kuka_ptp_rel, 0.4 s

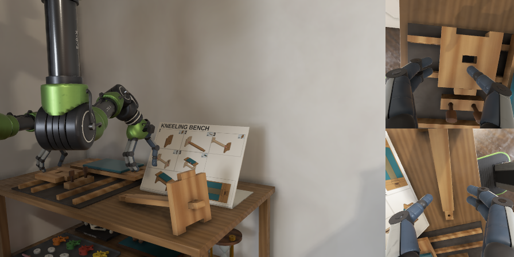R joints -28 -11 114 -32 -77 -145, 415 -126 906, -3 -17 -98, -98 18 0, 65, tips 0 -42 146, 12 40 146, -12 40 147. L joints 26 -8 98 5 -46 144, 443 438 828, 0 33 -94, 100 0 0, 66, tips 0 42 145, 12 -41 146, -12 -40 146. Torso joints 717. Base. Camera -382 -838 1169, 83 54 -14, 54 -84 -2

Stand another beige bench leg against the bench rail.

R: PTP_REL {A1 3.08, A2 -0.70, A3 -3.21, A4 0.77, A5 4.90, A6 -0.58}
R: GRIP(66.1)
L: PTP_REL {A1 0.74, A2 0.85, A3 -1.10, A4 0.73, A5 0.17, A6 -1.07}
L: GRIP(65.9)
